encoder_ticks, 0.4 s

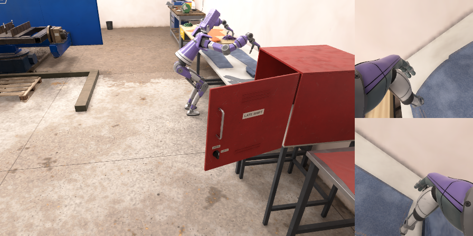R joints 110 59 -38 75 65 -86 5, 625 -436 953, 0 0 -100, 100 0 0, 96, tips 15 -12 123, 21 106 124, 4 106 125, -13 107 122. L joints -1 121 32 78 112 -50 6, 614 438 953, 0 0 -100, -100 0 0, 62, tips 15 -8 124, 21 -85 125, 4 -86 125, -12 -86 122. Torso joints 259. Base. Camera -667 -3188 1742, 12 86 -50, 99 -14 0
3299,2716,1619,2900,2793,1066,2104,96,15,-12,123,21,106,124,4,106,125,-13,107,122,2041,3426,2414,2930,3324,1481,2118,62,15,-8,124,21,-85,125,4,-86,125,-12,-86,122,259,0,0,2048

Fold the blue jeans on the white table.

3291,2691,1611,2870,2777,1093,2096,96,15,-8,124,21,101,125,4,102,125,-12,101,122,2001,3444,2419,2922,3328,1513,2128,54,15,-13,124,21,-82,125,4,-84,125,-12,-84,122,259,0,0,2048
